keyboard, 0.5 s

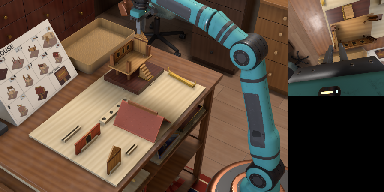R 9 1035 1702, 0 100 0, -56 0 -83, 18. Base. Camera 2116, 1 64 76, 100 -2 0

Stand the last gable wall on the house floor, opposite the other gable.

> a12 r24 s83 e11 z4
